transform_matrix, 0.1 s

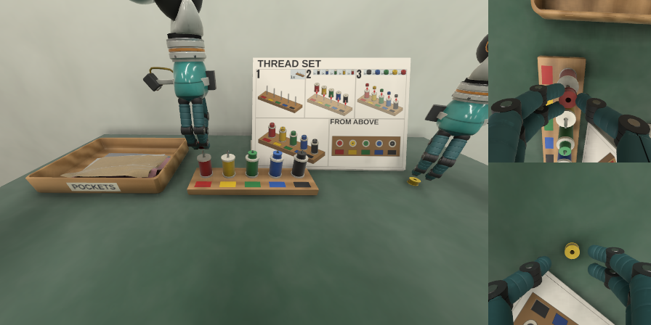R 536 -399 49, 1 1 -100, -77 64 0, 40, tips 0 -29 146, 12 28 147, -12 28 146. L 521 115 111, 0 -2 -100, 100 4 0, 11, tips 0 15 146, 12 -14 146, -12 -12 146. Base. Head 3 32. Camera 198 5 258, 85 5 -53, 5 -100 0
right matrix: -0.639 -0.769 0.009 0.536 -0.769 0.639 0.008 -0.399 -0.012 -0.002 -1.000 0.049; gripper: 0.040; thumb: 0.000 -0.029 0.146; index: 0.012 0.028 0.147; middle: -0.012 0.028 0.146
left matrix: -0.039 0.999 -0.004 0.521 0.999 0.039 -0.018 0.115 -0.018 -0.005 -1.000 0.111; gripper: 0.011; thumb: 0.000 0.015 0.146; index: 0.012 -0.014 0.146; middle: -0.012 -0.012 0.146
base: 0.000 0.000 0.000
head: 0.054 0.560

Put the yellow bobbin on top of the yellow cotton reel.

right matrix: -0.639 -0.769 0.009 0.536 -0.769 0.639 0.008 -0.398 -0.012 -0.002 -1.000 0.046; gripper: 0.041
left matrix: -0.039 0.999 -0.004 0.520 0.999 0.039 -0.018 0.115 -0.018 -0.005 -1.000 0.110; gripper: 0.000; thumb: 0.000 0.007 0.142; index: 0.012 -0.006 0.144; middle: -0.012 -0.007 0.144
